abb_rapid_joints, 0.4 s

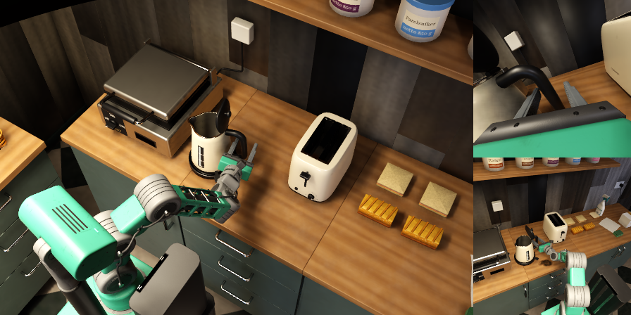R joints 116 12 42 92 -48 -32 -27, 1 -638 1025, 24 -95 -17, -96 -21 -20, 56. Torso joints 534. Camera -593 321 2510, 32 -49 -81, -85 -53 -2
MoveAbsJ [115.7,12.1,42.0,92.1,-48.3,-32.0,-27.4], vmax, fine, tool0;
g_MoveTo 56.3;
Set_torso [533.6];

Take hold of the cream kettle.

MoveAbsJ [115.6,12.1,42.0,92.1,-48.1,-32.0,-27.3], vmax, fine, tool0;
g_MoveTo 16.3;
